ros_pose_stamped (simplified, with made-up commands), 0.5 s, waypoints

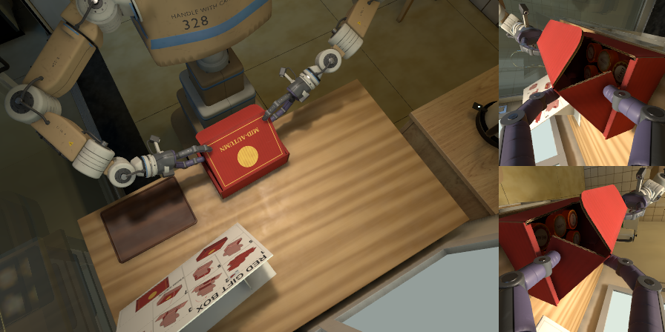R 404 -214 935, 8 91 -42, 14 40 91, 53, tips 0 -35 146, 0 34 147. L 395 14 936, 14 -90 -41, -17 39 -90, 53, tips 0 35 145, 0 -35 146. Base. Camera 785 -264 1808, -31 16 -94, 49 87 -1
right_pose: {position: {x: 0.4042, y: -0.2144, z: 0.9351}, orientation: {x: -0.082, y: -0.837, z: -0.541, w: 0.002}}
right_gripper: {position: 0.0526}
right_thumb: {thumb_x: 0.0000, thumb_y: -0.0354, thumb_z: 0.1462}
right_index: {index_x: 0.0000, index_y: 0.0338, index_z: 0.1468}
left_pose: {position: {x: 0.3945, y: 0.0138, z: 0.9358}, orientation: {x: -0.111, y: 0.834, z: -0.541, w: 0.013}}
left_gripper: {position: 0.0532}
left_thumb: {thumb_x: 0.0000, thumb_y: 0.0352, thumb_z: 0.1455}
left_index: {index_x: 0.0000, index_y: -0.0346, index_z: 0.1462}
base: {forward: 0.0000, left: 0.0000, turn_left: 0.000}

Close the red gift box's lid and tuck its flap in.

right_pose: {position: {x: 0.3909, y: -0.2169, z: 0.9410}, orientation: {x: -0.240, y: -0.819, z: -0.492, w: 0.170}}
right_gripper: {position: 0.0371}
right_thumb: {thumb_x: 0.0000, thumb_y: -0.0333, thumb_z: 0.1466}
right_index: {index_x: 0.0000, index_y: 0.0325, index_z: 0.1469}
left_pose: {position: {x: 0.3810, y: 0.0157, z: 0.9416}, orientation: {x: -0.268, y: 0.812, z: -0.496, w: -0.154}}
left_gripper: {position: 0.0488}
left_thumb: {thumb_x: 0.0000, thumb_y: 0.0329, thumb_z: 0.1462}
left_index: {index_x: 0.0000, index_y: -0.0342, index_z: 0.1461}
base: {forward: -0.0001, left: 0.0006, turn_left: 0.000}
